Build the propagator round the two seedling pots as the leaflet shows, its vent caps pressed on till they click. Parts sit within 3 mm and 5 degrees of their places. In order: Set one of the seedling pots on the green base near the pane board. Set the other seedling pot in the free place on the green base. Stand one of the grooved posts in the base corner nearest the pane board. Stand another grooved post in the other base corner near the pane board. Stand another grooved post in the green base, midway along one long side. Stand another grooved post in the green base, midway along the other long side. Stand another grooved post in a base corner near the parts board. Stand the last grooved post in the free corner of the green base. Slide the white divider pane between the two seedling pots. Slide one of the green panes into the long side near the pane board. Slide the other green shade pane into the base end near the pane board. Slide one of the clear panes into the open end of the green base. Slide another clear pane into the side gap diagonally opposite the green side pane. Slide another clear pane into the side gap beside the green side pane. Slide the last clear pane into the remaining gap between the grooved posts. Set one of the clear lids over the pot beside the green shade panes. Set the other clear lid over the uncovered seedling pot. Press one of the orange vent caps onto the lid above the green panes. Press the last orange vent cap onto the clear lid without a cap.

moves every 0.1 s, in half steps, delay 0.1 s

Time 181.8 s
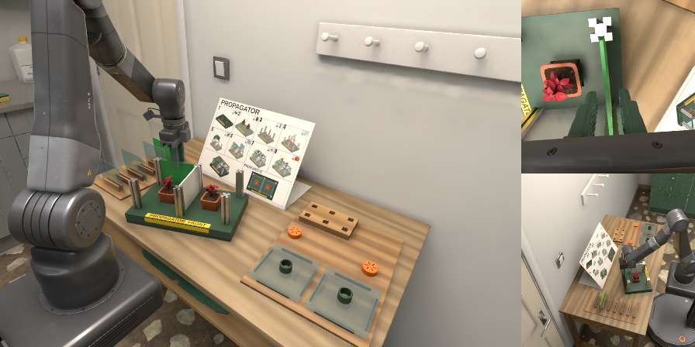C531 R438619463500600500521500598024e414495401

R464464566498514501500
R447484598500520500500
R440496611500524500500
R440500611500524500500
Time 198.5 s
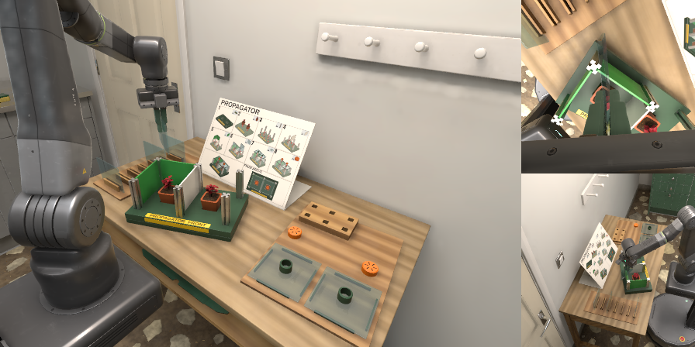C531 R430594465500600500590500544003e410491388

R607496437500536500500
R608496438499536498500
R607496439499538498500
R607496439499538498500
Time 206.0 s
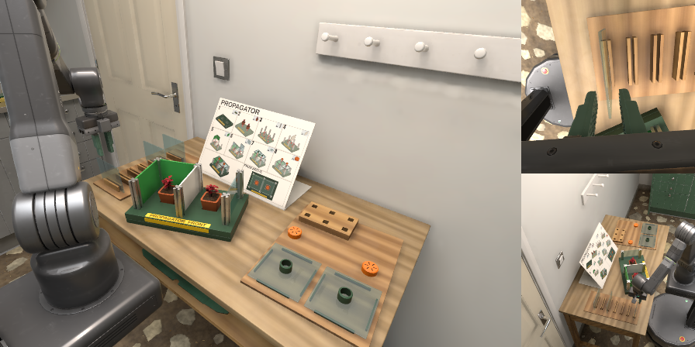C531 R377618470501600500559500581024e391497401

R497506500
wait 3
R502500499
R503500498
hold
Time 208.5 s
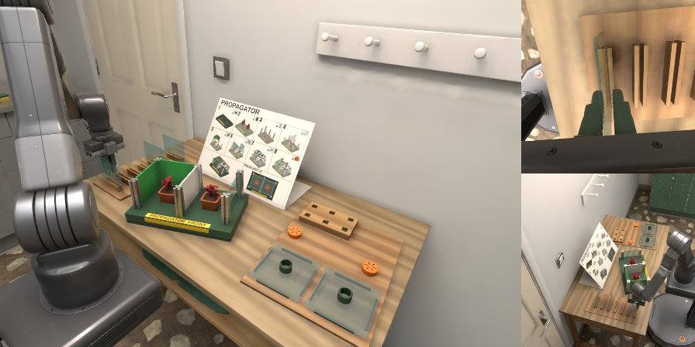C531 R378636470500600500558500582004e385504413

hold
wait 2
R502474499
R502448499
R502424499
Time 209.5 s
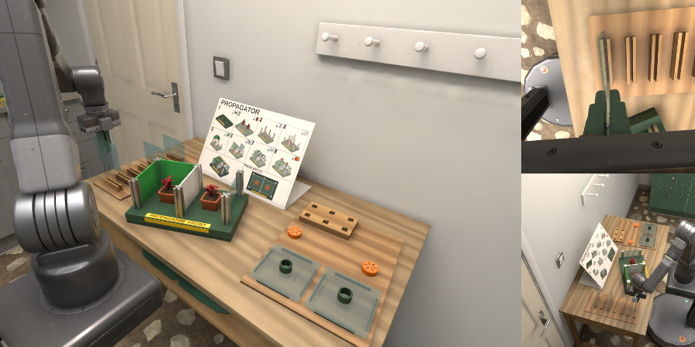C531 R379613469500600500557500582003e392497400

R510444493
R505470496
hold
hold
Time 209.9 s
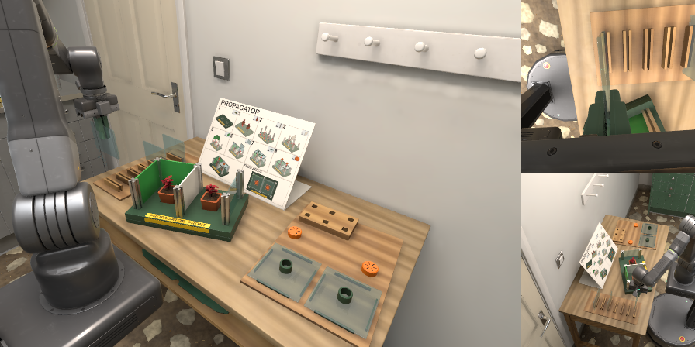C531 R380603468500600500557500582003e395493392

R502500499
R503496498
R514482492500498500500
R530466483500496500500
R560462466500492500500
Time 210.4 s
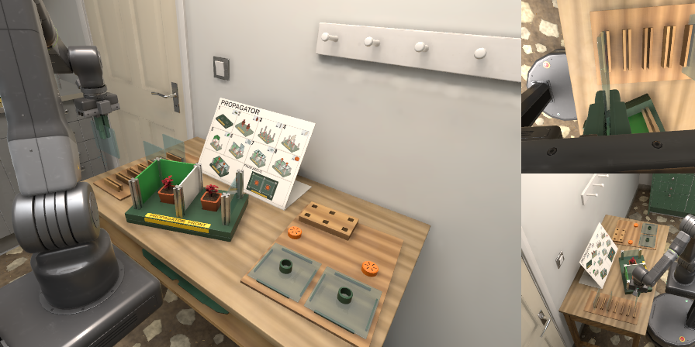C531 R381601468500600500556500583003e396493391

R588470451500488500500
R605480441500486500500
R610488437500486500500
R612492436499486498500
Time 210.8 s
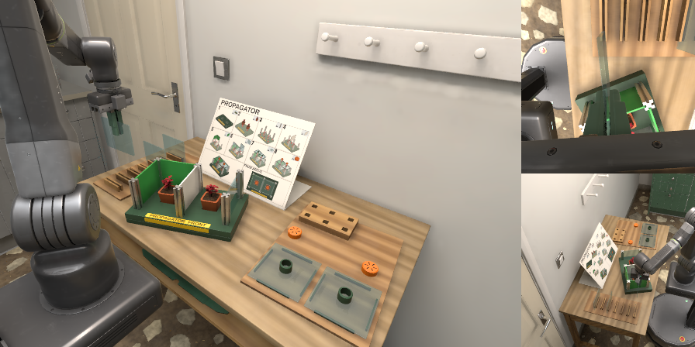C531 R399595458500600500549500587003e404489379

R613494438499486498500
R613494438500486497500
R615496436500486497500
R615496436499484498500
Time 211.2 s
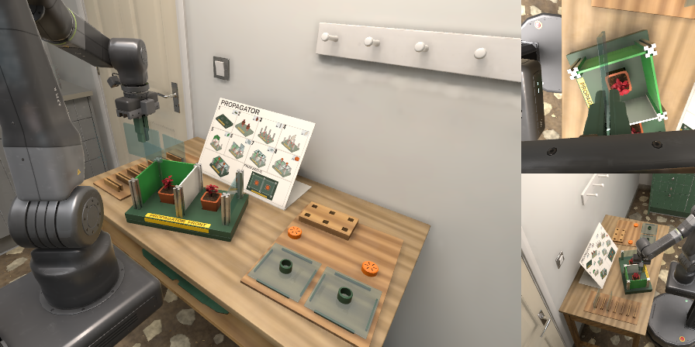C531 R423593445499600500540500592003e409487366

R613496438499484498500
R613496438499486498500
R612500440499486498500
R605512443499486498500
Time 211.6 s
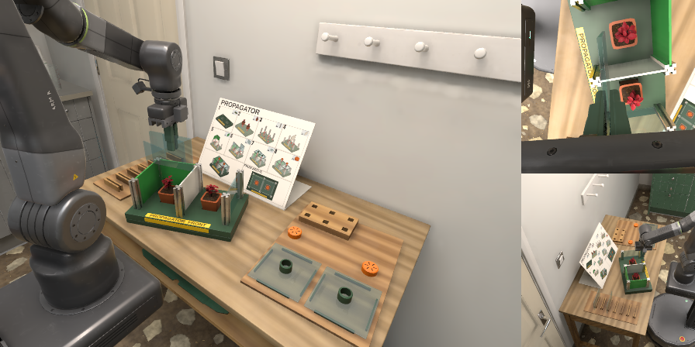C531 R448593431499600500529500596003e410487361

R591526451500488497500
R554538473
R519540491
R502526499
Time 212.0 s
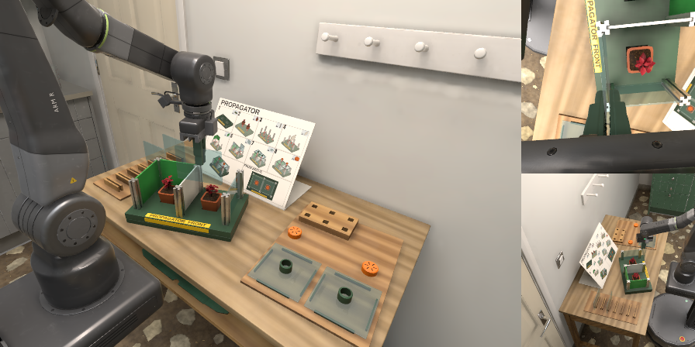C531 R466598421499600501522499598003e413487365

hold
R500500500
hold
hold
hold
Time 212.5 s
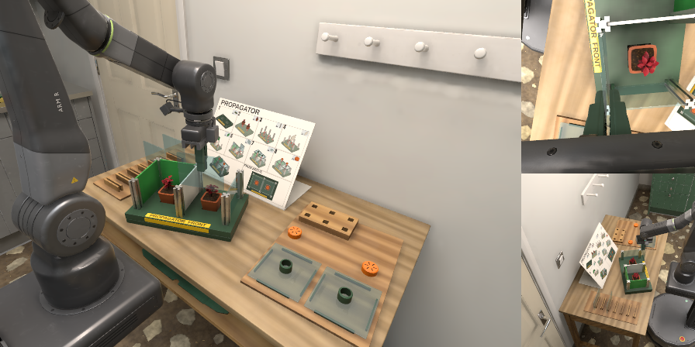C531 R466601421500600500521500598003e414488367

R498500501
hold
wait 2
R499502498
R497506500
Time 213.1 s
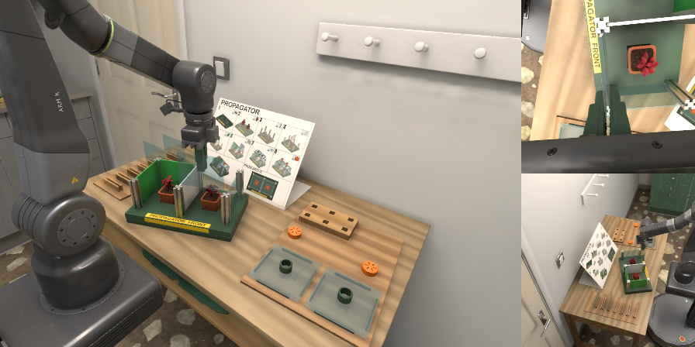C531 R466601421500600500521500598003e414488367

R497510500
R499512498
R499510498
R499510498
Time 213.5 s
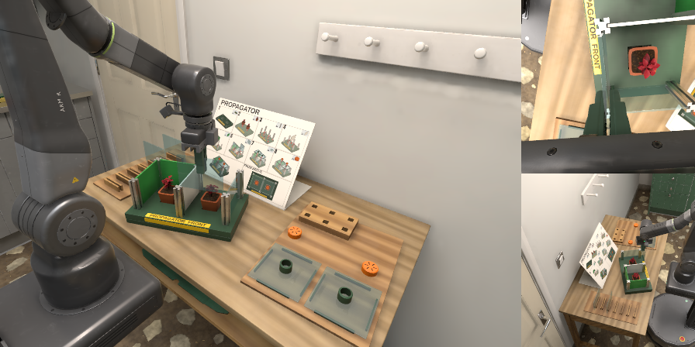C531 R466604421500600500521500598003e415488369

R500510500
R500510500
hold
hold
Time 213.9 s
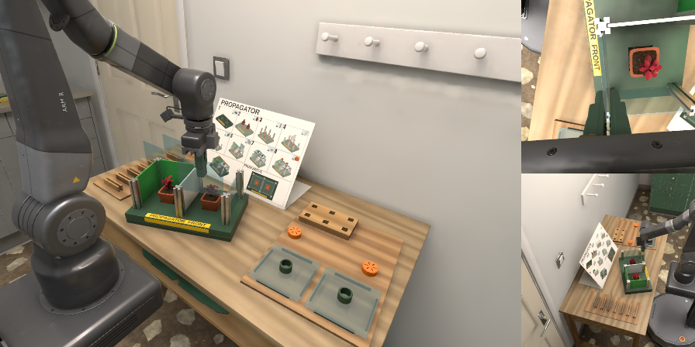C531 R466606421500600500521500598003e416488370

hold
R500520500
R500542500
R500560500
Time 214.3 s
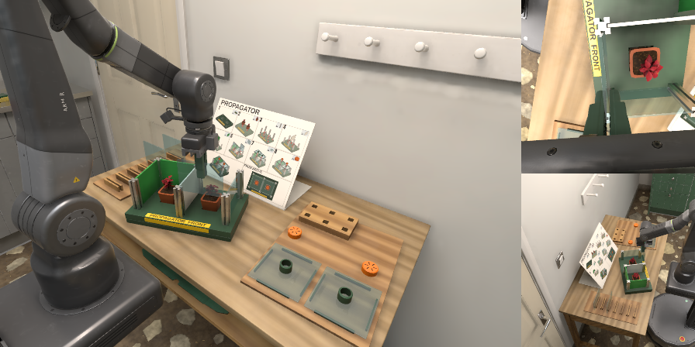C531 R466608421500600500521500598003e417488371

R500568500
R499568498
R499560498
R499544498
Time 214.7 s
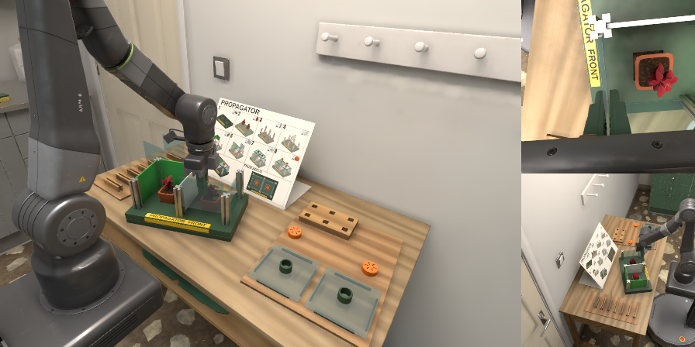C531 R466622421500600500521500598003e423490383

R500528500
R499512498
hold
hold
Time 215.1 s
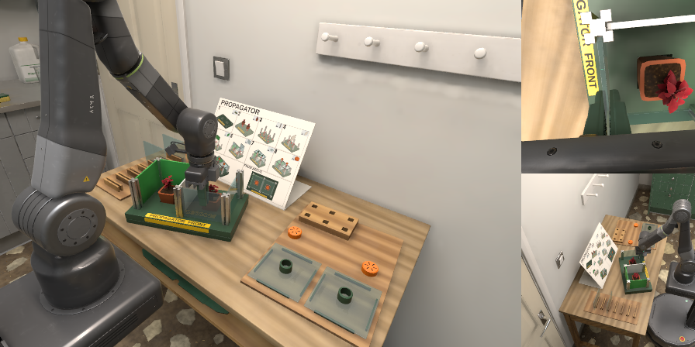C531 R466629421500600500521500598004e427493389

R500500500
R500500500500500500521
hold
hold
hold
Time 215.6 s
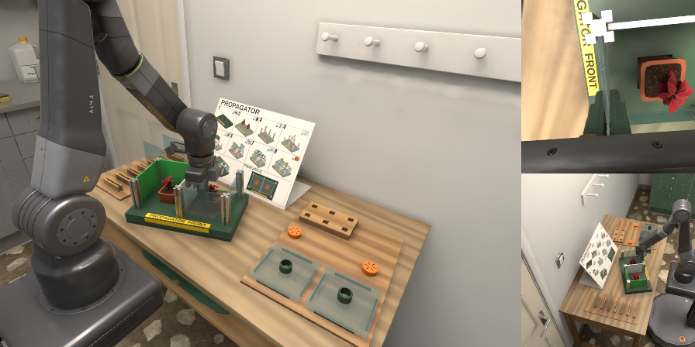C531 R466629421500600500521500598003e427493389

hold
hold
R499496498
R500480500
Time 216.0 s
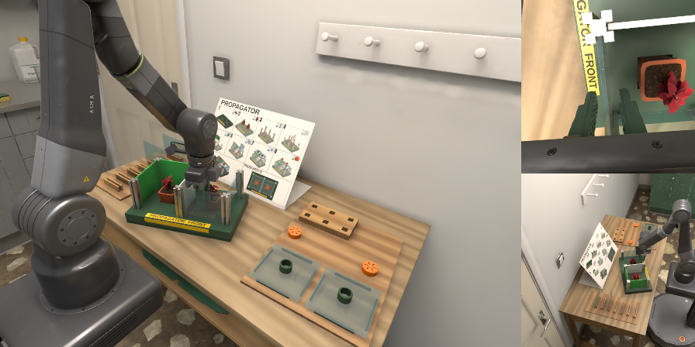C531 R466629421500600500521500598024e427493389

R500462500
R499452498
R497446500
R487444517500502500500
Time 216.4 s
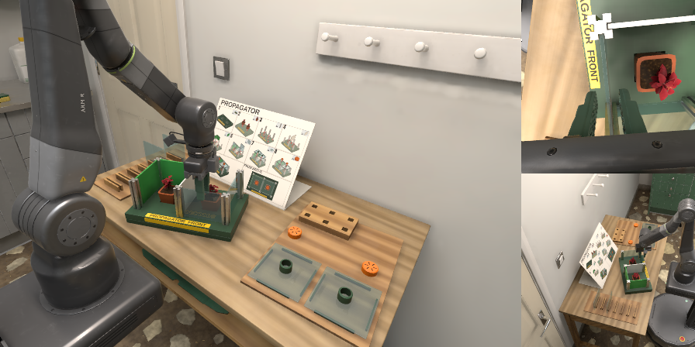C531 R466621421500600500521500598024e423491383

R473448537498504501500
R451464568498508501500
R431484592500512500500
R424496603500514500500
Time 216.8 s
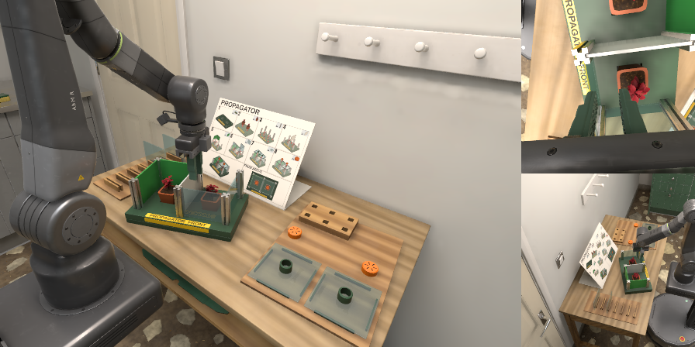C531 R458611432500600500526500597024e418489378

R423500605500516500500
R424502607501516502500
R423502605501514502500
R423502605501514502500
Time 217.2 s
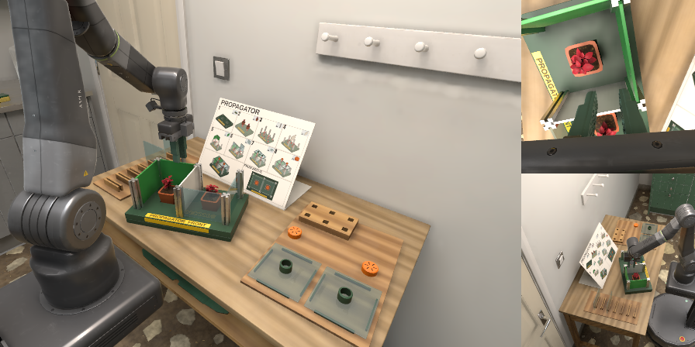C531 R441611455500600499537500593024e415491389

R422502607501514502500
R423502605501514502500
R423504605503514500500
R423504605503514500500
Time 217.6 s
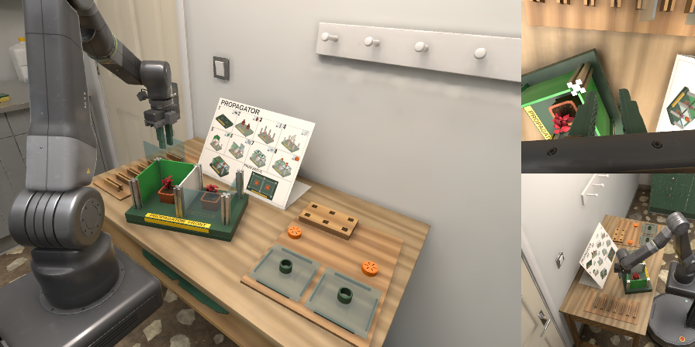C531 R424611479500600499546500589024e410497404

R424506603501514502500
R429516596501514502500
R438524588501512502500
R456530562501508502500
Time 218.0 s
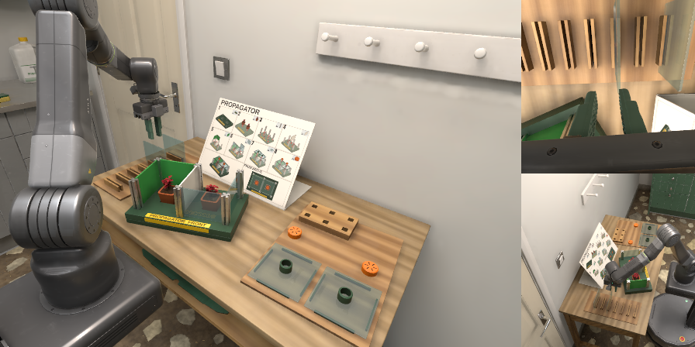C531 R408614501500600500555500583024e402506420

R476532532
R493520510503502500500
hold
hold
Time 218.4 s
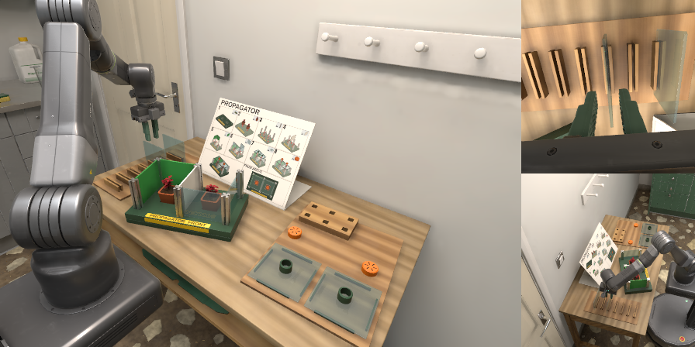C531 R403620508500600500558500581024e399513429

R500498497500500500500
hold
R500502497
R503518498
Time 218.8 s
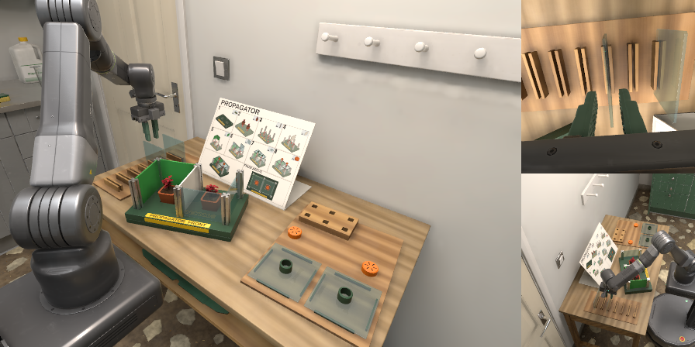C531 R403620508500600500558500581024e399513429

R505536496
R505552496
R503560498
R502554499
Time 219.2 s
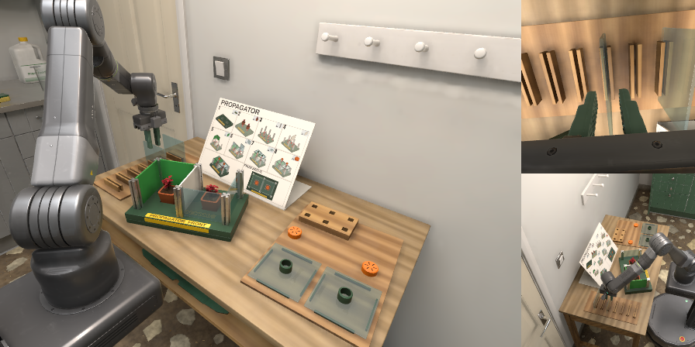C531 R404629508500600500558500581024e399515432

R500540497
R500520497
hold
hold
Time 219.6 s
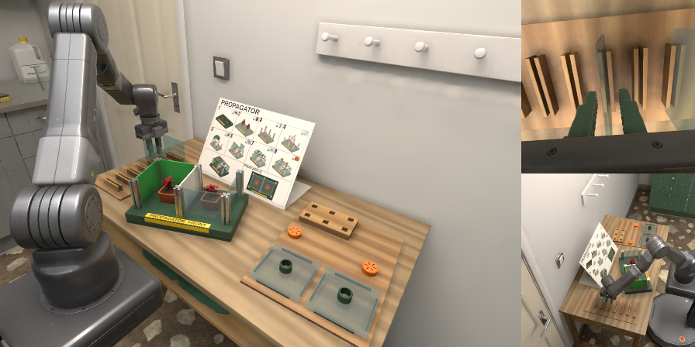C531 R404637508500600500558500581024e398520436

R500496497500500500476
hold
hold
hold
hold
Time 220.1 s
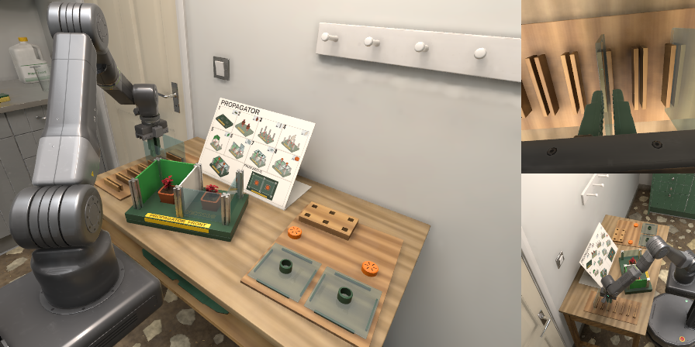C531 R404637508500600500558500581004e398519436

hold
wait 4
R502496496
hold
hold
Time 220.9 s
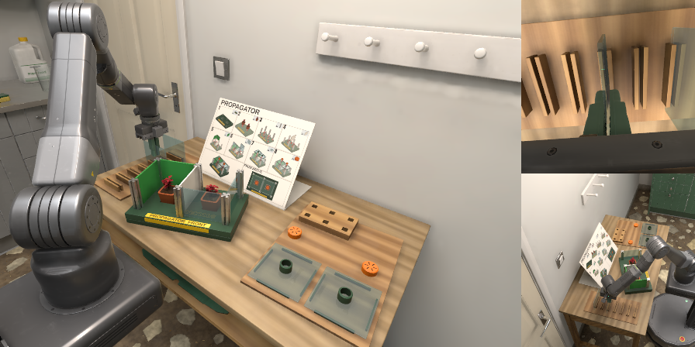C531 R404636508500600500558500581003e398519436

hold
R500474497
R500448497
R502426496
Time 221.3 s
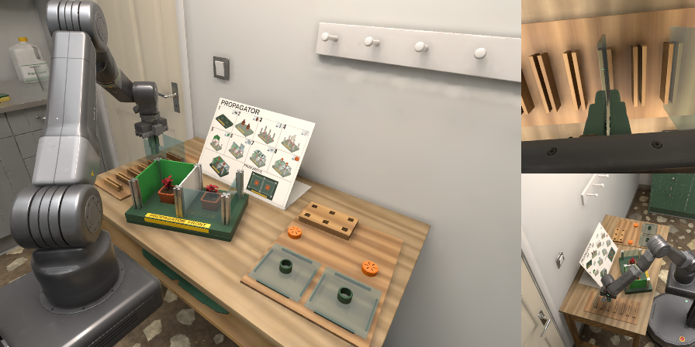C531 R404633508500600500558500581003e398518435

R505418494
R511428487500498500500
R514448485
R510472490
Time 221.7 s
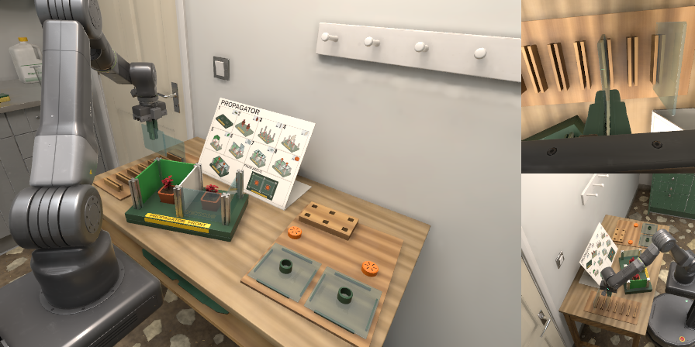C531 R405617506500600500557500582003e400512428

hold
hold
hold
R510478490500498500500
